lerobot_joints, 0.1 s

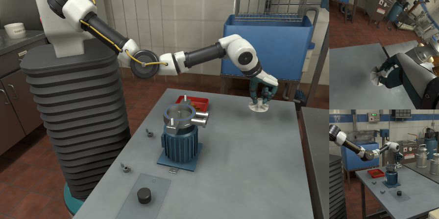R joints 43 27 62 28 -68 -12, 618 -464 87, 0 0 -100, 100 -3 0, 14, tips 15 31 124, 23 61 125, 6 61 125, -10 40 61, -21 40 55. Torso joints 340. Base. Camera 91 -1117 552, 21 82 -53, 96 -28 -6
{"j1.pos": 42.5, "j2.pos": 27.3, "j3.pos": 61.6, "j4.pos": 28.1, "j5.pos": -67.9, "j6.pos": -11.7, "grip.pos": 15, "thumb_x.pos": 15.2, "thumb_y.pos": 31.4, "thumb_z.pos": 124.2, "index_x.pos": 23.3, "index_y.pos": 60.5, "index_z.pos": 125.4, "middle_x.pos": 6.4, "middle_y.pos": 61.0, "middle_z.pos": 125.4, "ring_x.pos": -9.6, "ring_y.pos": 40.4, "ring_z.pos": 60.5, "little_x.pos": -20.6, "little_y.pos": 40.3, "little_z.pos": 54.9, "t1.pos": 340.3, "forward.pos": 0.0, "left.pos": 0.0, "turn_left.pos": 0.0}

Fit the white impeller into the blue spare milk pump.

{"j1.pos": 45.2, "j2.pos": 28.7, "j3.pos": 66.5, "j4.pos": 28.2, "j5.pos": -75.2, "j6.pos": -9.7, "grip.pos": 0, "thumb_x.pos": 16.3, "thumb_y.pos": 46.2, "thumb_z.pos": 119.6, "index_x.pos": 22.1, "index_y.pos": 52.9, "index_z.pos": 122.4, "middle_x.pos": 6.0, "middle_y.pos": 53.3, "middle_z.pos": 122.4, "ring_x.pos": -9.6, "ring_y.pos": 40.8, "ring_z.pos": 57.8, "little_x.pos": -20.6, "little_y.pos": 40.2, "little_z.pos": 52.9, "t1.pos": 340.4, "forward.pos": 0.0, "left.pos": 0.0, "turn_left.pos": 0.0}
